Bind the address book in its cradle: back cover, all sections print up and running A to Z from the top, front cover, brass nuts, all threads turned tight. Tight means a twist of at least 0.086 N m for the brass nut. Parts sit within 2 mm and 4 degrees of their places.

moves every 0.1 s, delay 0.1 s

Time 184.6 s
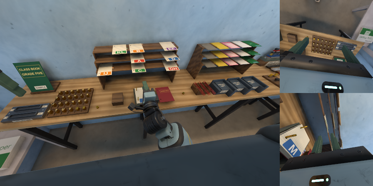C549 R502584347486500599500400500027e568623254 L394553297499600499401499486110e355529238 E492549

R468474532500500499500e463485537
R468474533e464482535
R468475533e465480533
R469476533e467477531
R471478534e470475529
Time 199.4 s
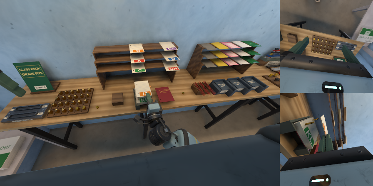C549 R508598338485500599500400500001e584620254 L394553297499600499401499486110e355529238 E492549

R500507499
R500501500
hold
hold
R500500500
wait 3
R499502499
R499505499
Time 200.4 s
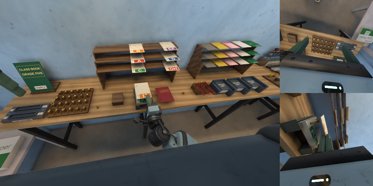C549 R508601338485500599500400500001e584620252 L394553297499600499401499486110e355529238 E492549

R499508499
R500512500
R500514500
R500509500
hold
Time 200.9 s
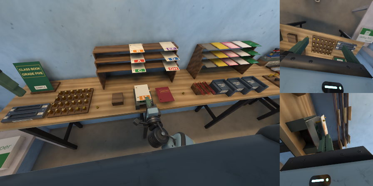C549 R507605337485500599500400500001e584621250 L394553297499600499401499486110e355529238 E492549

hold
R500500500500499500510
R500500500500499500507
hold
hold
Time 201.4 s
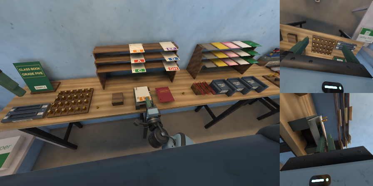C549 R507606337484500599500400500009e584620250 L394553297499600499401499486110e355529238 E492549

R501500500
R507500500
R514499500
R522500500e512499482
R526500500e510501472
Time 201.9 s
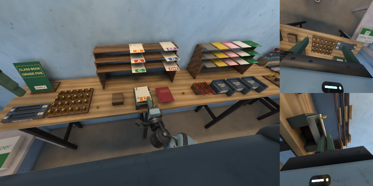C549 R510606337484500599500400500006e587620249 L394553297500600499401499486110e355529238 E492549

R521498499500501500500e506500477
R515493500500502500500e502500486
R515483501500504500500e497502491
R518474504500506500521e498501500
R526471513500505500500e508496512
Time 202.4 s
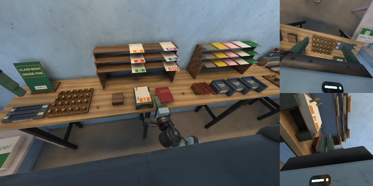C549 R521603337487500599500400500006e590620239 L394553297500600499401499486110e355529238 E492549

R534475524500503500500e520489519
R539483531500502500500e528484521
R541484536e525484517
R541487537e520486513
R540487538e521483515
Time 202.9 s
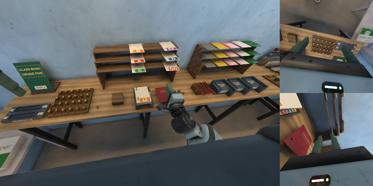C549 R539591350492500600500400500027e599614247 L394553297499600499401499486110e355529238 E492549

R533489539e513487518
R524491541e501493521
R514495542e494496525
R506497539e492494527
R501499530e492495522
